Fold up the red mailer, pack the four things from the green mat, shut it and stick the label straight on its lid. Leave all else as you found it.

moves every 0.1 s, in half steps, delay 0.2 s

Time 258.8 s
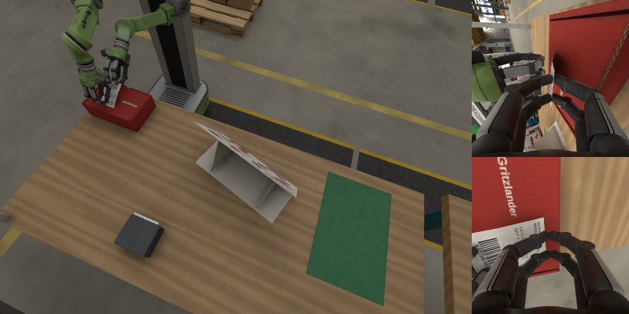C563 R363696412492598481462479410000t519492646i518505646m482507646r482494645e357639500 L373693436482543412516590541000t518510645i518497643m482496644r482508645e440670547

Li500508497r500494498
L504502500502500500500i500508496m500509495
L504506499504500499500
R504506500 L502510496506502499500t500496499
R506514503 L502510496508502499500
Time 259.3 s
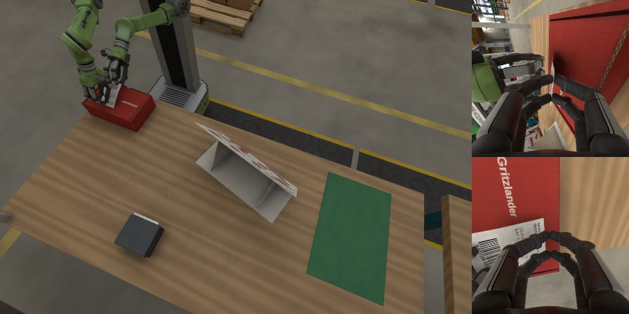C563 R363697412492598481462479410000t519492646i518505646m482507646r482494645e357639500 L373693436482544412516590542000t518510645i518497643m482496644r482508645e440669546

R506520503 L502510496508500497500
R504520502 L502510496508500497500
R504520502 L502508498506502499500
R504520500 L504504500
R504520499
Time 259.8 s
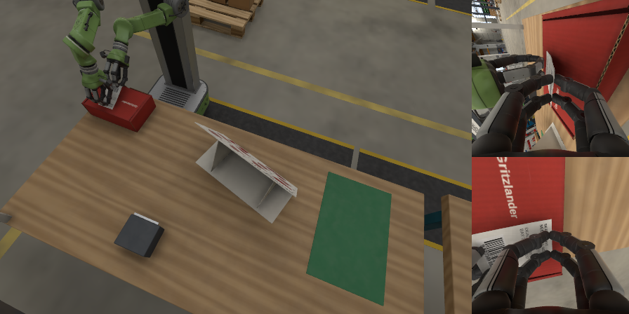C563 R364700413492598481462479410000t519492646i518505646m482507646r482494645e357641500 L373696434482550415518586547000t518510645i518498643m482496644r482509645e438669545

R502518498
R502518498t500501499
R502520498t500503498i500493496m500494497r500506497
R502522498i500493497 Li500509495m500509495r500492497
Rt500507497i500486492m500486493r500513494 Lt500494497i500510494m500511494r500490495
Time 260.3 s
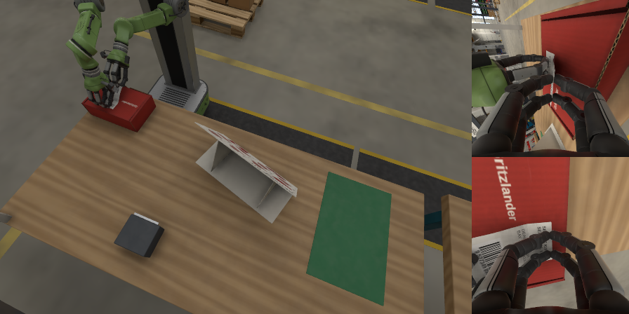C563 R364704413492598480462479410000t518493645i518506647m482507646r482494645e357642500 L373696435482551416519586548000t518510645i518498643m482497643r482509646e437668544

Rt500510496i500481490m500481491r500517492 Lt500492496i500512493m500512493r500487494
Rt500510496r500517492 Li500513493m500513493
Ri500481490m500481491 Lt500496499i500506497m500507497r500493498
Rt500510496i500480490r500517492 Lt500501500i500500501m500500501r500500501
Li500499500m500499500r500501500
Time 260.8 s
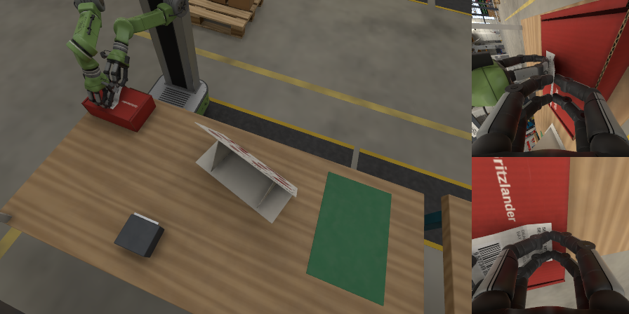C563 R364704413492598480462479410000t518495643i518505646m482506646r482496644e357642500 L373696435482551416519586548000t518510645i518498643m482497643r482509646e437668544

R500518500t500511496m500480490r500518492 Lt500502500i500498500m500498500r500502500
Lt500502499i500497499m500498499r500502499
Lt500503500i500496500m500497500r500503500
Lt500509500i500487502m500487502r500510500
Ri500479489 Lt500516500i500481503m500481502r500517499
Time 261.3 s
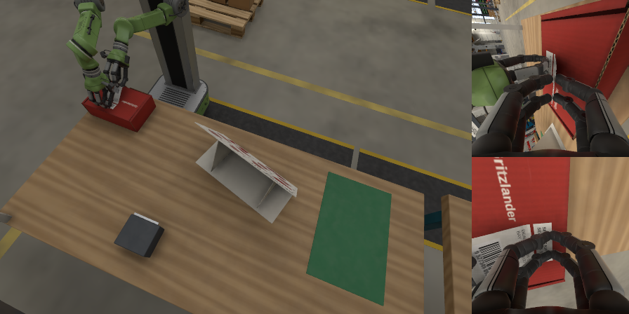C563 R364704413492598480462478410000t518495644i518505646m482506646r482496645e357642500 L373696435482551416519586548002t518514646i518496643m482495643r482512646e437668544

Lt500517500i500482503m500482502r500518499
Lt500514500i500488502r500514499
Lt500508500i500494501m500494501r500509499
Li500502500m500501500r500503499
Lt500492499i500511497m500510498r500489498
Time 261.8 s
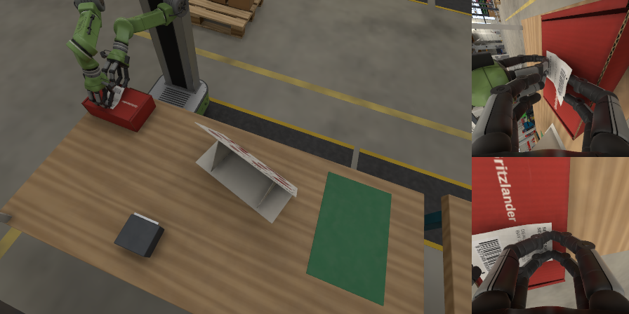C563 R364704413492598480462479410000t518495644i518505646m482506646r482496645e357642500 L373696435482551416519586547042t518534646i518476646m482476646r482532646e437668544

Lt500485497i500518494m500518495r500479496
Lt500483497i500519493m500519494r500477495
Lt500487497r500483496
Lt500495500i500505500m500505500r500493499
Lt500499501i500499503m500499502r500500501
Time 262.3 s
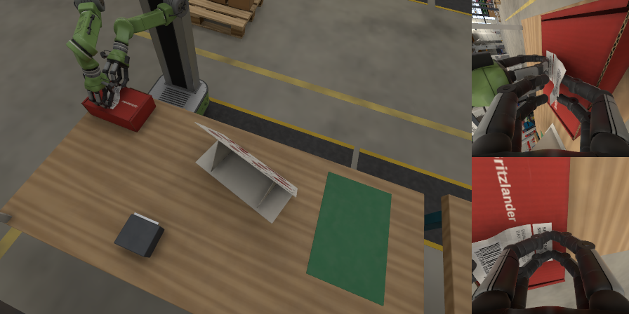C563 R364704413492598480462479410000t518495644i518505646m482506646r482496645e357642500 L373696434482551416519586547012t518521644i518493641m482492641r482517644e437668544

Lt500501502i500496504m500496504r500503502
Li500496503m500496503r500503502
Lt500500501i500497503r500503502
Lm500497502
Li500498501
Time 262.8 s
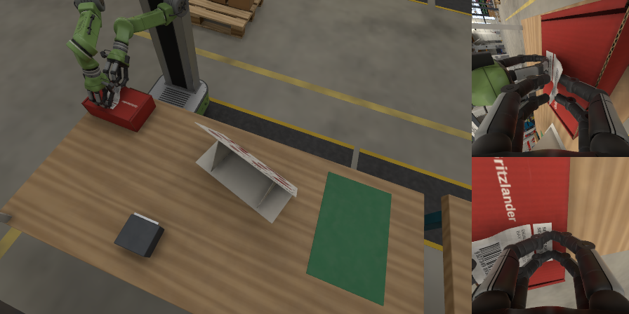C563 R364704413492598480462478410000t518495644i518505646m482506646r482496645e357642500 L373696435482551416519586548011t518519645i518492644m482491644r482516645e437668544

hold
hold
L502504496
Li500499501
hold
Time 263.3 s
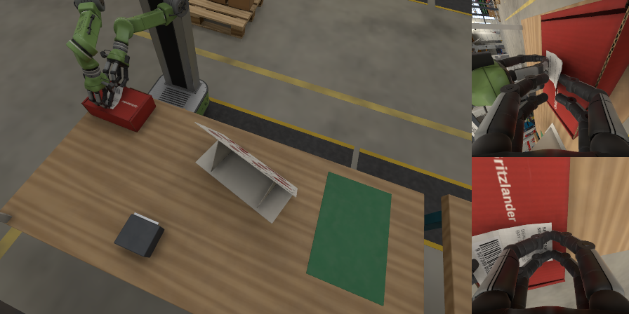C563 R364704413492598480462478410000t518495644i518505646m482506646r482496645e357642500 L373696435482551416519586548013t518519646i518490645m482489646r482517646e437668544

Lr500501501
Lt500500501m500499500
hold
L502504496
hold
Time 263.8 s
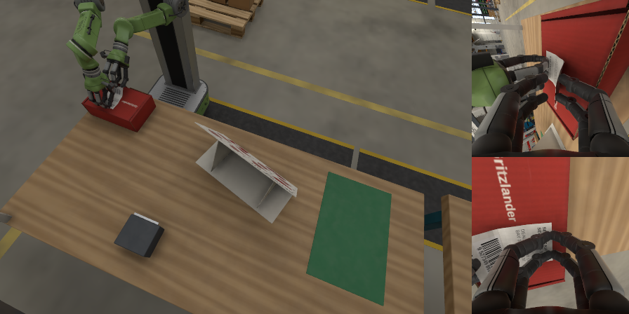C563 R364704413492598480462478410000t518495644i518505646m482506646r482496645e357642500 L373696435482551416519586548015t518520647i518489646m482489646r482517646e437668544

hold
Lt500501500i500499500
Lt500502500i500498500m500499500r500501500
Lt500503500i500497500m500498500r500502500
Lt500503500i500497500m500497500r500503500
